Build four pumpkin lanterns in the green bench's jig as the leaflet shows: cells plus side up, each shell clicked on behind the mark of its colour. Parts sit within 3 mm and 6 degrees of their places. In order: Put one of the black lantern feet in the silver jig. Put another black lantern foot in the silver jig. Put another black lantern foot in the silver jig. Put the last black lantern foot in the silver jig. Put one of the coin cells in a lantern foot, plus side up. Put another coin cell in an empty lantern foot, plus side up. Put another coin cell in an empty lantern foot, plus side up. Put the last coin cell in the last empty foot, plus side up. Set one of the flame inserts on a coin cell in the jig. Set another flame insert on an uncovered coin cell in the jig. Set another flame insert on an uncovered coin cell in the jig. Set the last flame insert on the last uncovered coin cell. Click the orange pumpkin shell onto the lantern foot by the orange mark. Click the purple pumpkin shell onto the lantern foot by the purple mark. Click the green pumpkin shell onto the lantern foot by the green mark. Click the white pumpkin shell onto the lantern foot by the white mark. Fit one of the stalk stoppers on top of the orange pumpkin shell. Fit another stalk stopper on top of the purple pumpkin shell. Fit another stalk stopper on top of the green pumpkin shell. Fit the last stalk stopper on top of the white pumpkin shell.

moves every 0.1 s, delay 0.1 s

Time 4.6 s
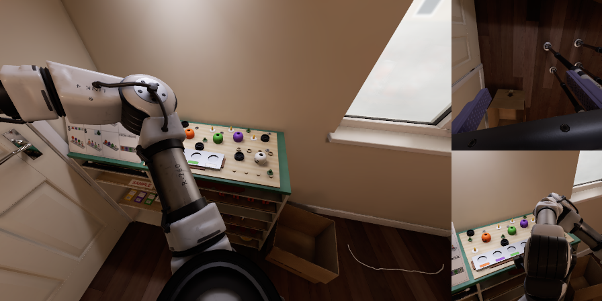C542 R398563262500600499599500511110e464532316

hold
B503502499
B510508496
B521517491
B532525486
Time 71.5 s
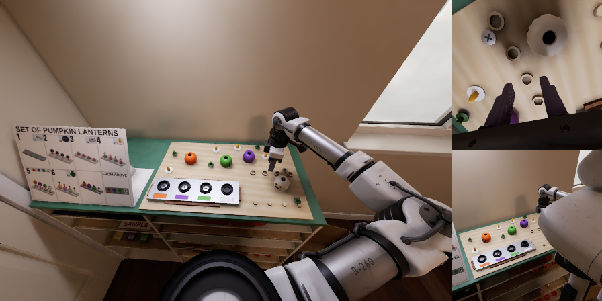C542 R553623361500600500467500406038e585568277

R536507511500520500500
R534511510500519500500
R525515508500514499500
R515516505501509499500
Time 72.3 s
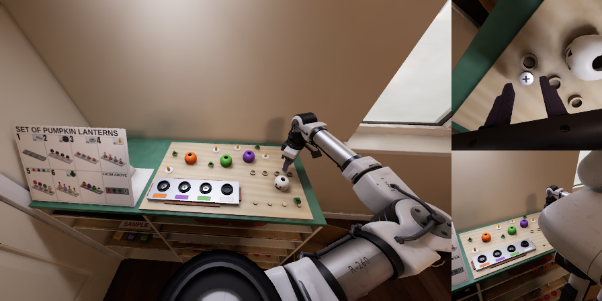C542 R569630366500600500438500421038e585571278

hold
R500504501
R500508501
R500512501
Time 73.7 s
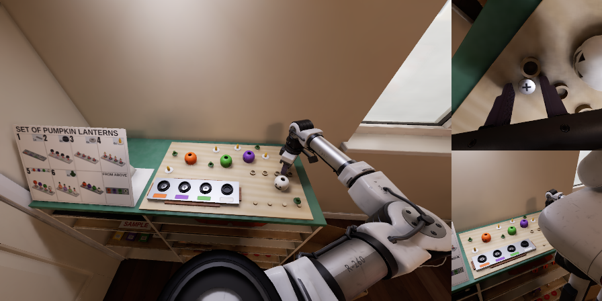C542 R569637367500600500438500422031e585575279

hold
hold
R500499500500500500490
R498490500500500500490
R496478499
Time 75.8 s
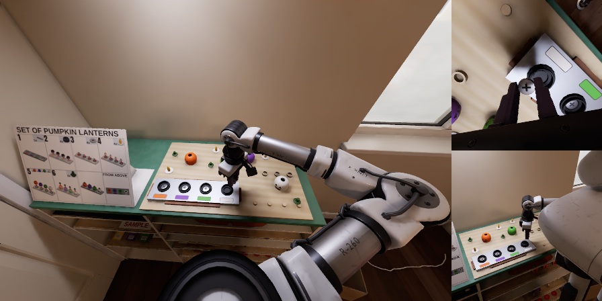C542 R506623338501600500438500421023e580564287

R490508496
R497503499
hold
hold
R500502500
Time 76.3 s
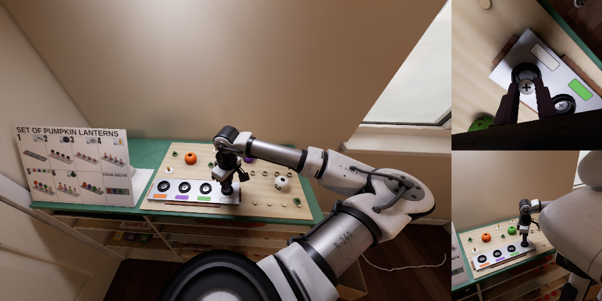C542 R502626337500600500438500422023e579565291

R500504501
R500506501
R500506500
R500506500
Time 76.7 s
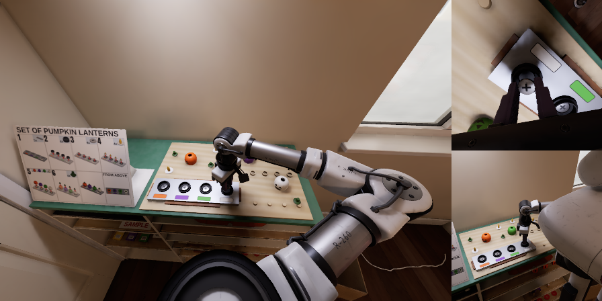C542 R502628337500600500438500422023e579565291

R500505500
R500504500
hold
R500501500
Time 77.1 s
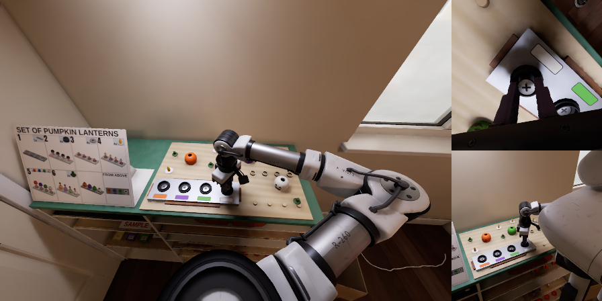C542 R502630337500600500438500422023e579566291

R500501500500500500510
R500500500500500500507
R500500500
hold
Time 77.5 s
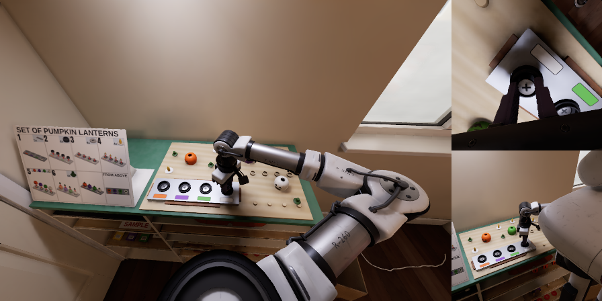C542 R502630337500600500438500422024e579567291

hold
hold
hold
hold
R501491505500498500500
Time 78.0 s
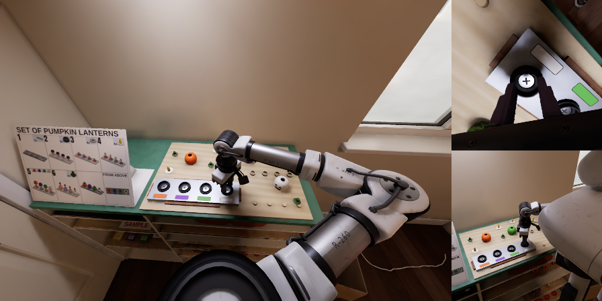C542 R502630337500600500438500422030e579567291

R502483510500495500500
R504482518500490500500
R505486524500484500500e495502509
R506491529500481499500e494504512
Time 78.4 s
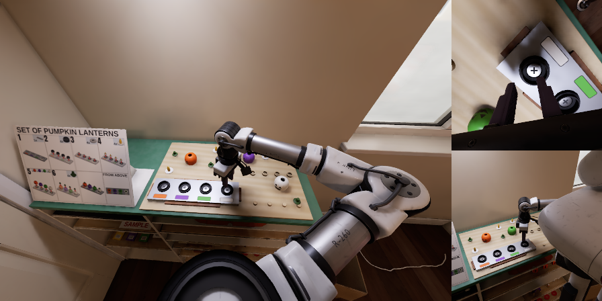C542 R503624342500600500446500416030e578564292

R506494530500481500500
R506497530500481500500
R507499530500481500500
R507500531500480499500
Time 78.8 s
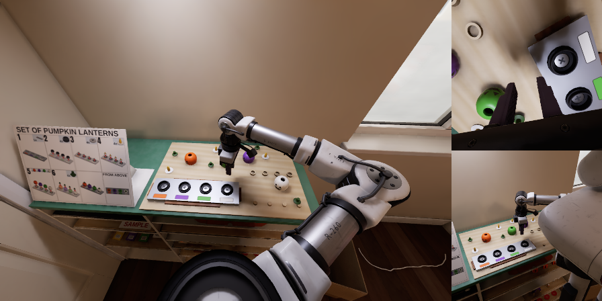C542 R505622354500600500472499404030e575566297

R507500531500480499500
R506500530501481500500
R506500530501481500500
R507500530500481500500
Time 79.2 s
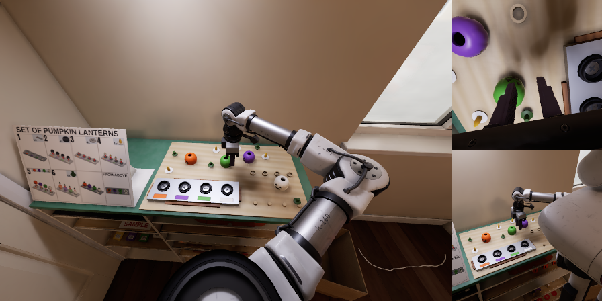C542 R508622368500600500503500400030e570567304

R506500531500481500500
R507500531500481500500
R507500530501480500500
R506500530501480500500
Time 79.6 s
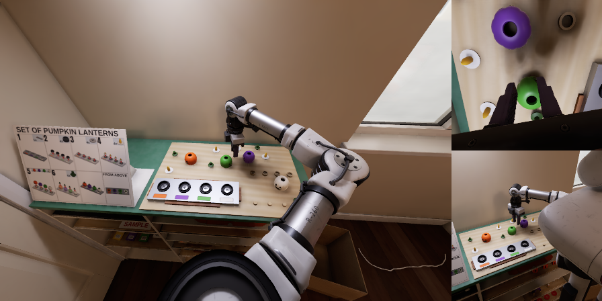C542 R510622380500600499526500404030e566568309

R506501530500481499500
R506501530500481499500
R507502530500481500500
R507503530501481500500
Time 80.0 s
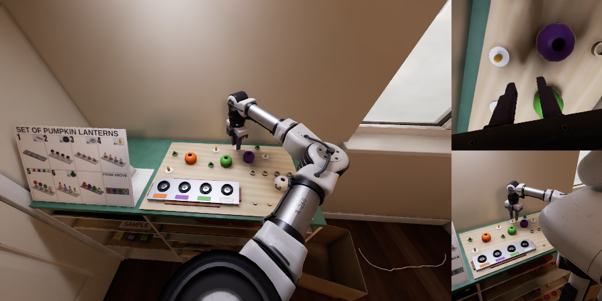C542 R513622392500600499552500415030e560569315

R506505529501481500500
R505508524500485499500
R504511517500490499500
R502508509501495500500
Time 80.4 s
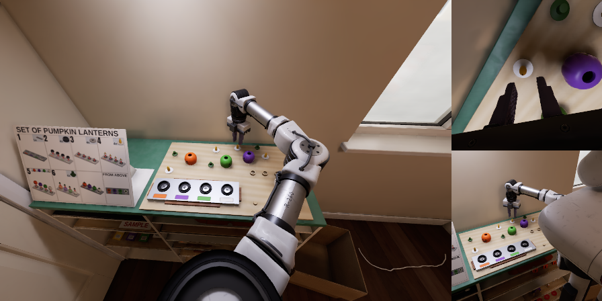C542 R515626403500600499571499430030e551571322

R501503503501498500500
hold
hold
R500506500
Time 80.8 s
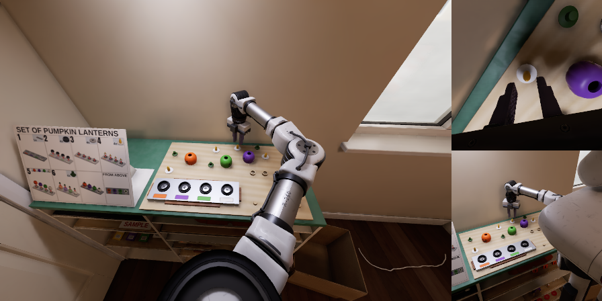C542 R515627404500600500573500431030e551571322

R500513499
R500517499
R500516500
R500512500
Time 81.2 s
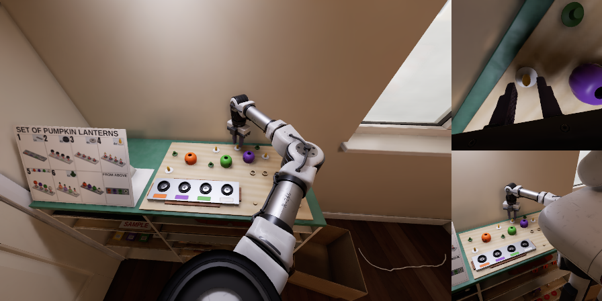C542 R515632404500600500573500431030e551573322

R500509500
hold
hold
hold
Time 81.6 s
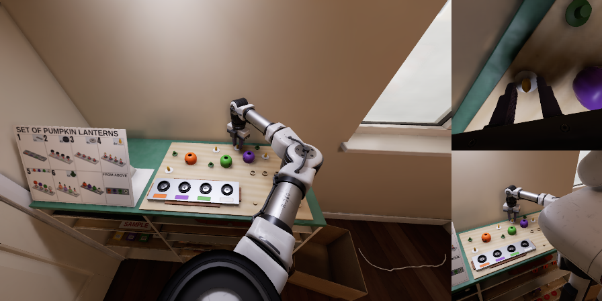C542 R515635404500600500573500431030e551575322

R500500500500500500478
hold
R500500500
hold
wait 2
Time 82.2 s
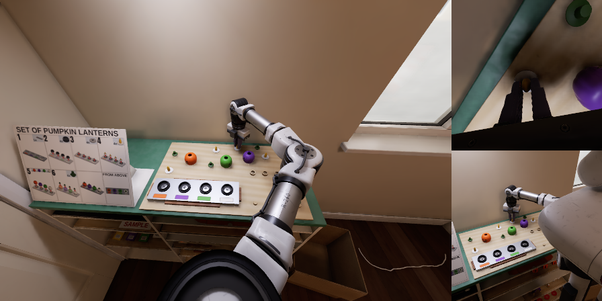C542 R515635404500600500573500431012e551575322

R499493499500500500494
R497482498500500500494
R493473495
R487471490
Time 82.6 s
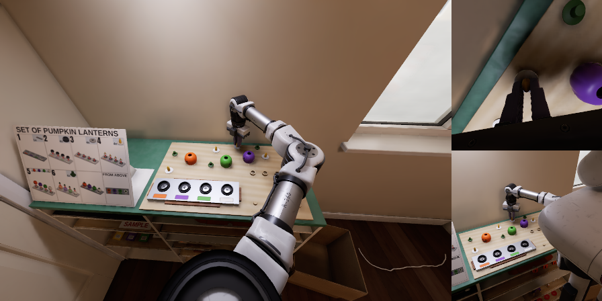C542 R514630403500600500573500431012e551574322

R480474484
R473480478
R466486473
R459492468e502499498
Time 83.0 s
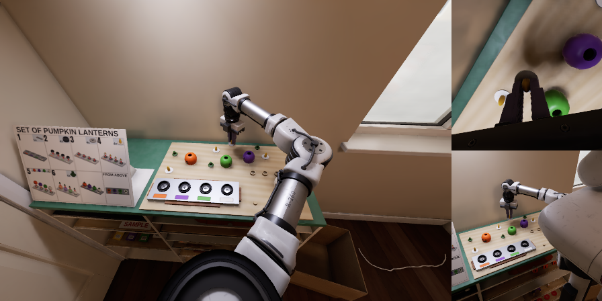C542 R505620396500600501573500431012e553568320

R455496465
R454500464
R454500464
R453500463
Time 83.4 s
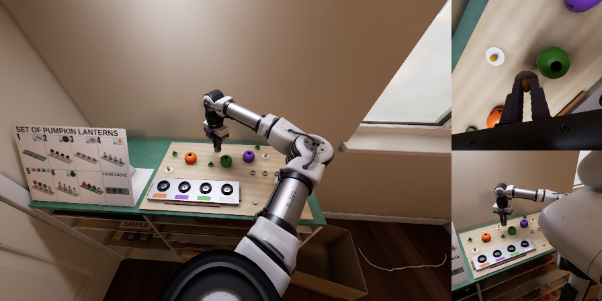C542 R488618381501600501573500431012e553567320

R452500463
R453500463
R454500463
R454499463500500501500
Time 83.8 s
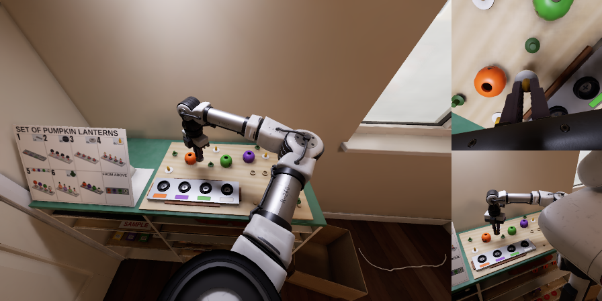C542 R469618366501600500573500431012e548565323

R453500463
R453500464
R454502464
R456504465
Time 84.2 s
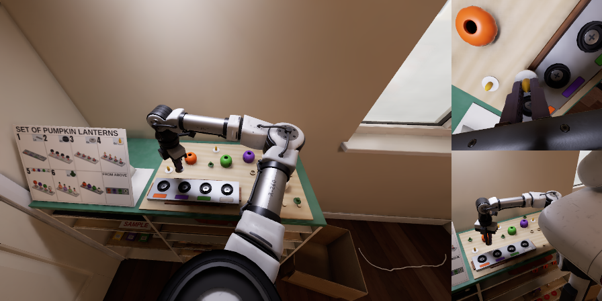C542 R450618351500600501573500431012e538564328

R463508471
R475511480
R486510490
R495505496
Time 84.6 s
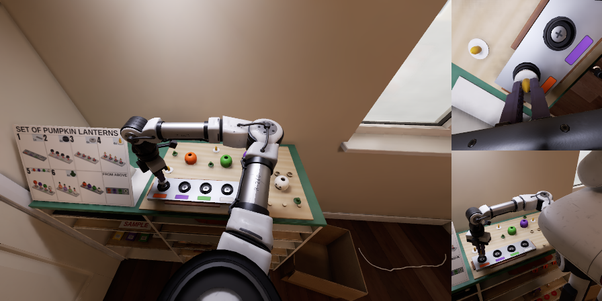C542 R437621340501600500573500431012e526564333

hold
hold
hold
R500503501
R500506501
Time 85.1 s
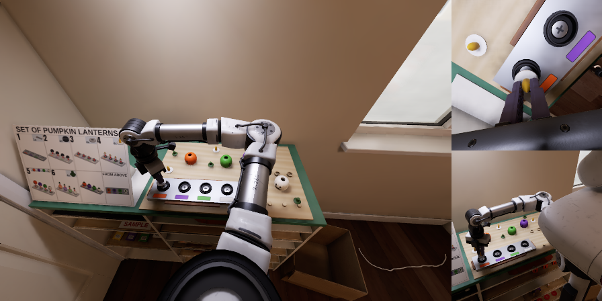C542 R436622339500600500573500431012e525564333

R500509501
R500511500
R500512500
R500511500
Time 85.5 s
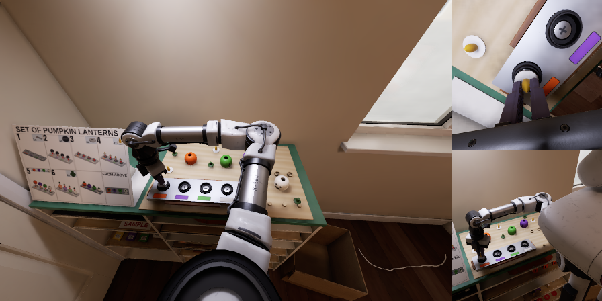C542 R436625339500600500573500431012e525566333

R500509500
R500506500
R500503500
hold
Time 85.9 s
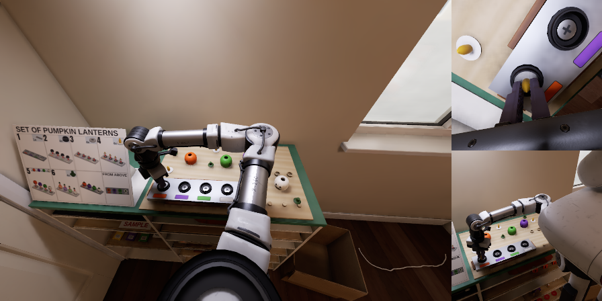C542 R436629339500600500573500431012e525568334

hold
R501501500500500500510
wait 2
R500501500
hold
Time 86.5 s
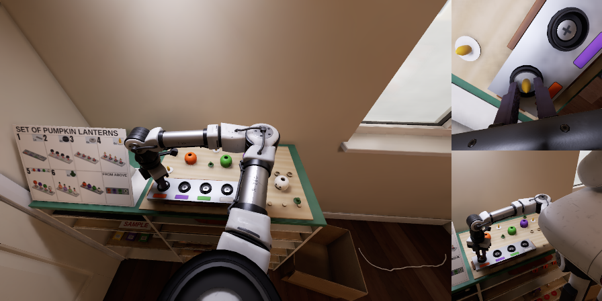C542 R436629339500600500573500431022e525568334

hold
R500495502
R499487506
R499483511500497500508
R498485517500492500500
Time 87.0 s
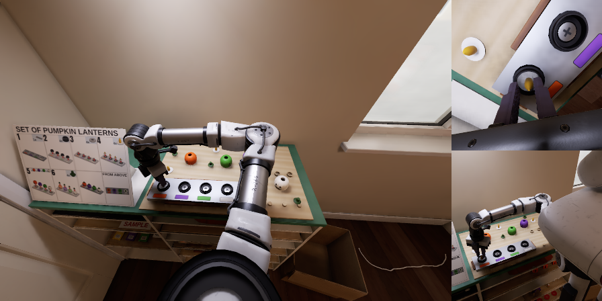C542 R436626341500600500573500432022e525567334

R498491522500487500500
R497495524500484500500
R497498524500483500500
R497500524500483500500
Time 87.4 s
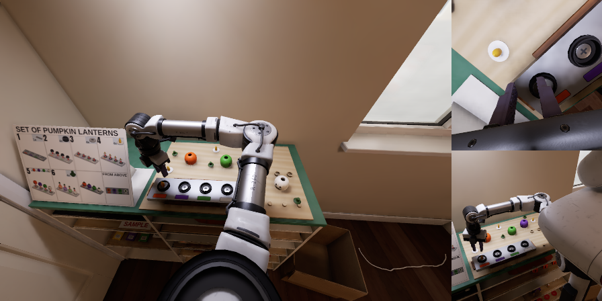C542 R435623350500600500584500446030e523566334

R498501525500482500500
R498502525500482500500
R498505522500485500500
R498508517500489500500
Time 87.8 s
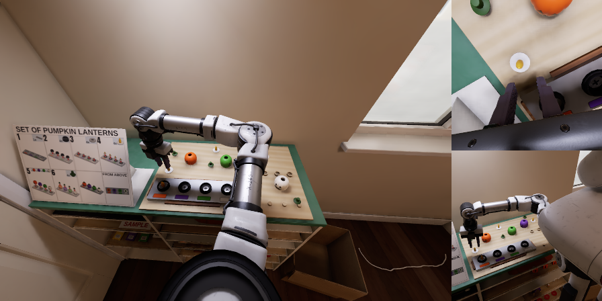C542 R434623360500600500595500469030e520567335

R499508511500494500500
hold
R500501501501499500500
hold
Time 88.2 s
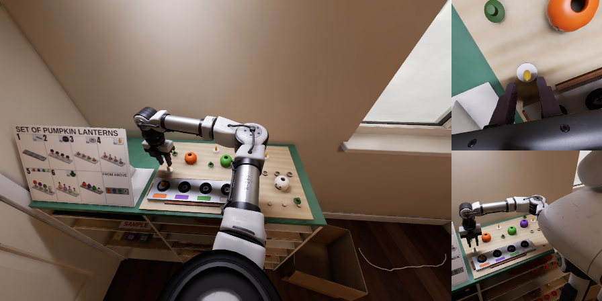C542 R433626364500600499597500477030e518569335

hold
R500506501
R501512500
R501517500
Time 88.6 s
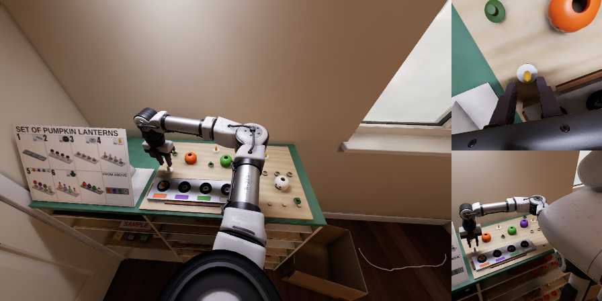C542 R433627364500600500597500477030e518569335

R501517500
R500513500
R499508500
hold
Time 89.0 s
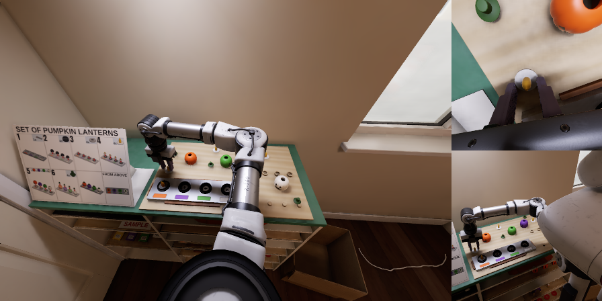C542 R433633364500600500597500477030e519572336

R500501500
R501500500500500500478
hold
R500500500
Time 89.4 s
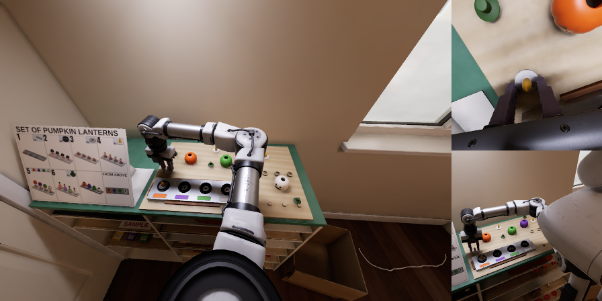C542 R433634364500600500597500477030e519572336

hold
hold
hold
R500498500500500500494
R501489499
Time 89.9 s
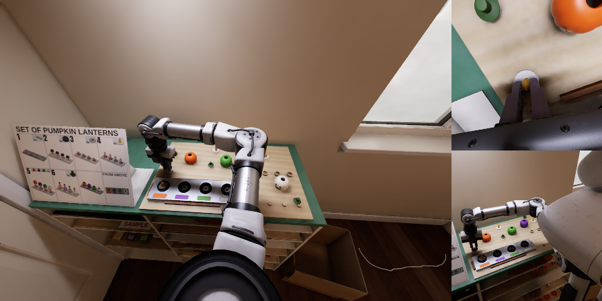C542 R433634364500600500597500477012e519573336

R503478497
R506472493e509490497
R511471488
R517476482
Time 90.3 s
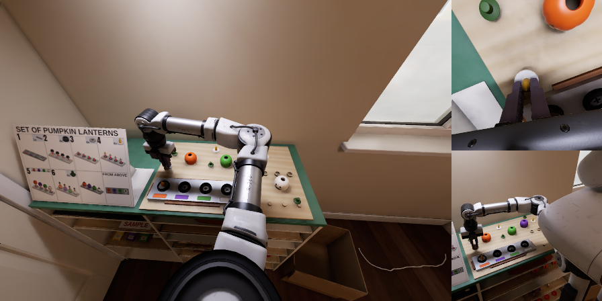C542 R435625362500600500597501477012e520569335

R522482476
R528490470
R532495466
R534501464
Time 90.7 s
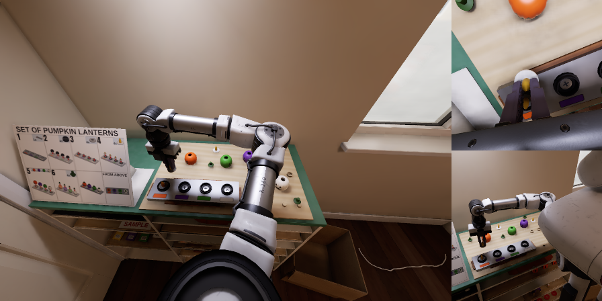C542 R447618350500600501597501477012e535565330

R532505465
R524510474
R515512484
R506509493
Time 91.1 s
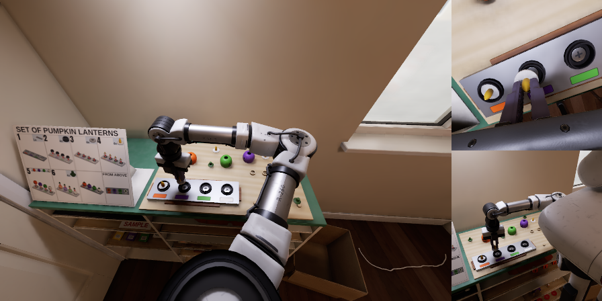C542 R457621339500600501597501477012e546567325

R502503498499500500500
hold
R500500500
hold
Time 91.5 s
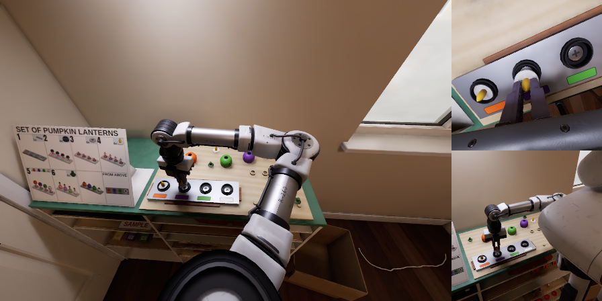C542 R458622338500600500597500477012e546567324

R500503500
R500506500
R500509500
R500511500
R500511500
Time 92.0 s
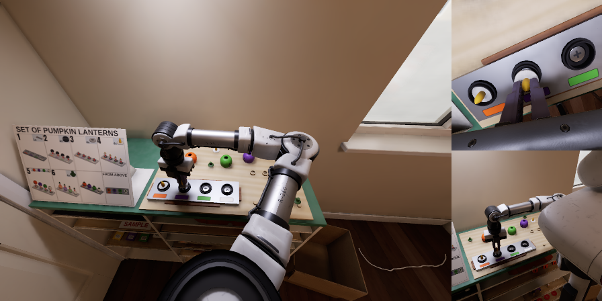C542 R458624338500600500597500477012e546568324

R500511500
R500509500
R500506500
R500503500
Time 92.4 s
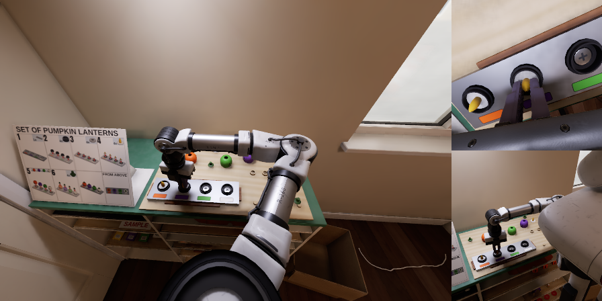C542 R458629338500600500597500477012e547570325

hold
hold
R500502500500500500510
hold
hold
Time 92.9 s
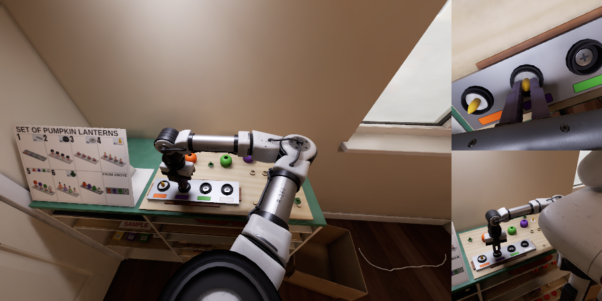C542 R458629338500600501597500477012e547570325

hold
R501495502
R503487506
R507482515500501500508
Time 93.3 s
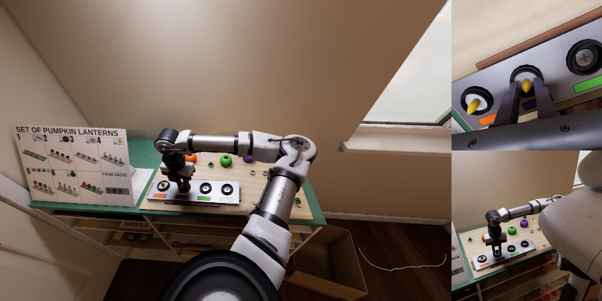C542 R458629339500600500597500477022e547570325

R512482525
R517487535
R521492543
R523496547
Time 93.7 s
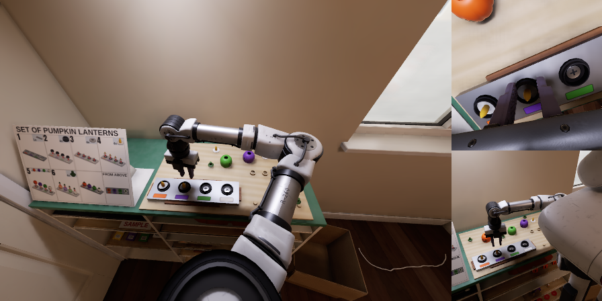C542 R463622350499600500597501477030e549567323

R523499549500500499500
R523500549
R524500549e495505504
R524500549
